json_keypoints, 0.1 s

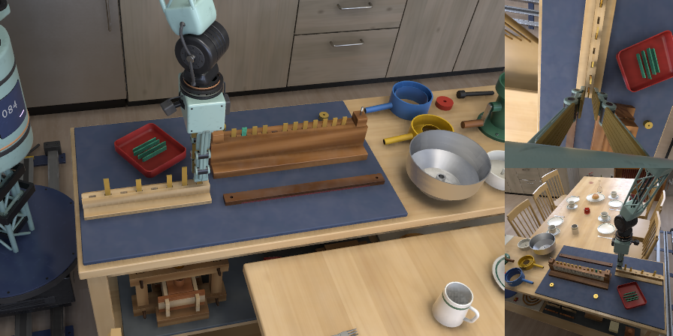R 697 -88 95, 0 0 -100, -50 87 0, 18. Base. Camera 1019 -1042 1081, -14 70 -69, 96 27 8
{"arm": {"points": [697.3, -87.8, 214.9, 706.8, -104.4, 94.9, 687.7, -71.5, 94.8]}, "base": [0.0, 0.0, 0.000]}

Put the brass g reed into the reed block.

{"arm": {"points": [697.6, -87.8, 214.8, 702.3, -96.7, 94.8, 692.3, -79.3, 94.8]}}
